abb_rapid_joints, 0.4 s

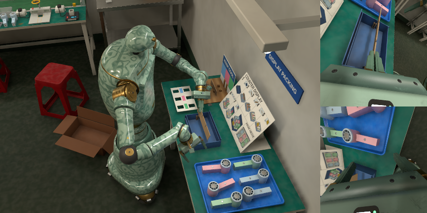R joints 38 67 -43 123 77 -86 -56, 459 -315 123, 42 7 -91, -69 -63 -37, 110. L joints 39 33 -48 107 -127 69 -35, 447 28 108, 12 -76 -64, -90 -36 25, 2. Torso joints 331. Base. Camera 497 -1319 1489, -16 69 -71, 98 20 -2
T_ROB_R: MoveAbsJ [37.8,67.1,-43.5,123.0,77.4,-85.7,-56.3], vmax, fine, tool0;
T_ROB_R: g_MoveTo 110.0;
T_ROB_L: MoveAbsJ [39.0,33.3,-48.5,107.2,-126.6,69.3,-34.5], vmax, fine, tool0;
T_ROB_L: g_MoveTo 2.0;
Set_torso [330.9];
Set_base [0.0,0.0,0.0];

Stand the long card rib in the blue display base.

T_ROB_R: MoveAbsJ [37.8,67.1,-43.5,123.0,77.4,-85.6,-56.4], vmax, fine, tool0;
T_ROB_L: MoveAbsJ [38.4,33.1,-48.7,106.3,-126.6,68.4,-35.1], vmax, fine, tool0;
T_ROB_L: g_MoveTo 0.2;
